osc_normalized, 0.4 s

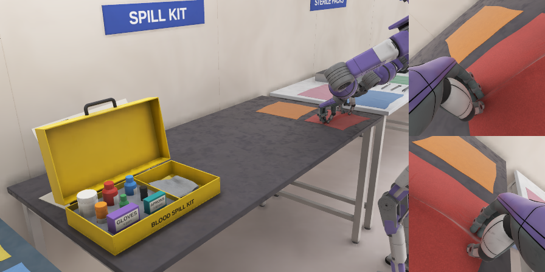R 398 -99 15, 2 0 -100, 100 -8 2, 20, tips 15 29 124, 23 64 126, 6 64 125, -10 41 66. L 415 99 13, 3 -1 -100, -100 9 -3, 3, tips 16 -41 122, 23 -58 124, 6 -59 123, -10 -40 61. Base. Camera -400 1898 649, 64 -69 -35, -74 -67 -4

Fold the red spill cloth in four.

[0.000, 0.000, 0.002, 0.000, 0.000, 0.000, 0.96, 0.009, 0.115, -0.029, -0.008, -0.053, -0.014, -0.003, -0.053, -0.020, 0.000, -0.001, -0.013, 0.002, 0.000, -0.003, 0.000, 0.000, 0.000, 0.74, 0.002, 0.031, 0.008, 0.003, -0.015, 0.003, 0.003, -0.006, 0.004, 0.000, -0.002, 0.026, 0.000, 0.000, 0.000]
